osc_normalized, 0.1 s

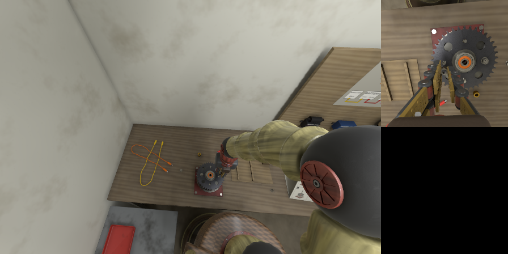R 343 161 181, -1 0 -100, -24 97 0, 11. Base. Camera 42 219 976, 53 20 -82, 35 -94 0

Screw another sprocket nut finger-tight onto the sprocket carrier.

[0.001, -0.002, -0.046, 0.000, 0.000, 0.000, 1.00, 0.000, 0.000, 0.000]
